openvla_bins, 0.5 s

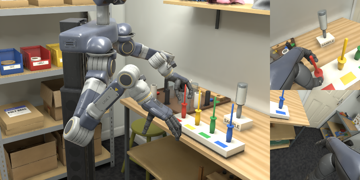R 91 152 1094, -1 94 34, 98 7 -17, 96, tips 15 -12 123, 21 106 124, 4 106 125, -13 107 122, -28 104 102. L 254 37 1590, 18 98 -1, -89 16 -43, 45, tips 15 -17 124, 24 -76 125, 6 -77 125, -10 -42 64, -22 -40 57. Base. Camera 731, 1 -94 -34

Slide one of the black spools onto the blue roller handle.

128 128 128 128 128 128 255 128 128 128 128 128 128 128 128 128 128 128 128 128 128 128 140 51 116 132 136 132 118 128 128 128 128 128 128 128 128 128 128 129 129 129 129 129 128 128 128
